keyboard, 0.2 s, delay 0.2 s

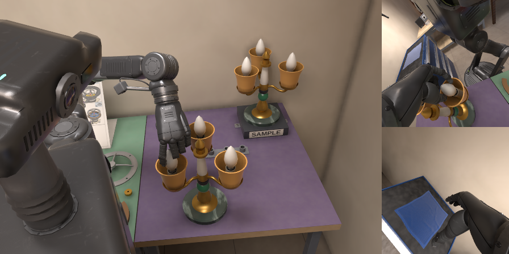R 307 300 -105, 0 100 0, 93 0 37, 96, tips 15 -12 123, 21 106 124, 4 106 125, -13 107 122, -28 104 102. L -96 548 573, 0 100 1, -19 -1 98, 6, tips -2 -33 124, 34 -63 125, 6 -45 69, -10 -42 62, -21 -41 55. Base. Camera 811, -5 62 78, 100 8 0

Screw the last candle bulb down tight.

L> z15 thumb 11 3 0 index -12 -2 0
